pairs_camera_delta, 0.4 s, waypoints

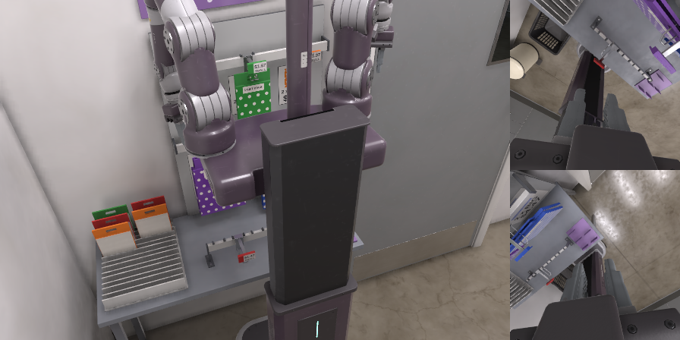R 365 -318 1301, 6 79 61, 98 8 -20, 26. L -193 -92 1253, 21 87 45, 67 -46 58, 26. Base. Camera 1184, -6 -79 -61

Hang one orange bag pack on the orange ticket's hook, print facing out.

R: position x=+0 y=+0 z=+0 | L: position x=-64 y=+73 z=+39 rotation rx=+2.7 ry=+26.0 rz=+20.7
